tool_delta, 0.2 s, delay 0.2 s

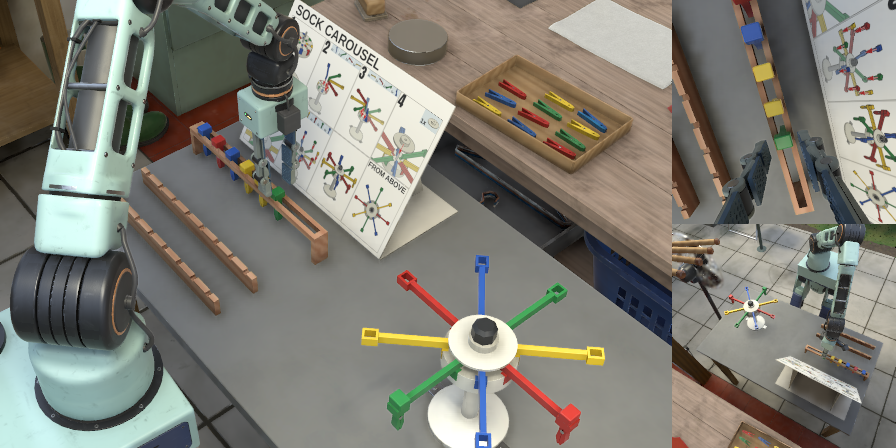R -94 1046 1149, 0 100 -1, 77 1 63, 36. Base. Camera 1152, 0 71 70, 100 0 0

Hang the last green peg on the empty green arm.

R499501512 B500500500
